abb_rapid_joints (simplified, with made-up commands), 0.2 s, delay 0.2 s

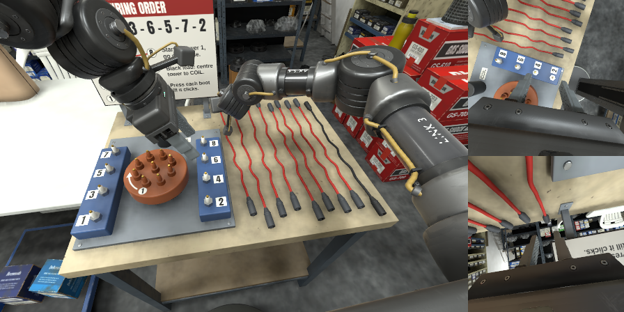R joints 93 14 -106 77 -43 -41 -41, 774 -95 79, 83 5 -56, -6 100 -1, 30. L joints 118 22 -91 117 -60 21 110, 438 16 228, 3 -42 -91, -100 -7 -1, 56. Torso joints 668. Base. Head -10 48. Camera 128 -14 513, 66 -12 -74, -18 -98 0
T_ROB_R: MoveAbsJ [93.2,14.1,-106.3,77.4,-42.9,-40.7,-40.8], v10, fine, tool0;
T_ROB_R: g_MoveTo 30.2;
T_ROB_L: MoveAbsJ [118.5,22.3,-91.0,116.7,-60.2,21.3,110.0], v10, fine, tool0;
T_ROB_L: g_MoveTo 55.7;
Set_torso [668.0];
Set_base [0.0,0.0,0.0];
Set_head [-10.5,47.6];

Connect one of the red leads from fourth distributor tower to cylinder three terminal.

T_ROB_R: MoveAbsJ [90.4,10.0,-108.6,64.4,-34.4,-34.5,-48.3], v300, fine, tool0;
T_ROB_L: MoveAbsJ [118.9,19.5,-90.5,115.4,-60.6,21.8,111.2], v60, fine, tool0;
Set_base [0.1,0.0,0.0];
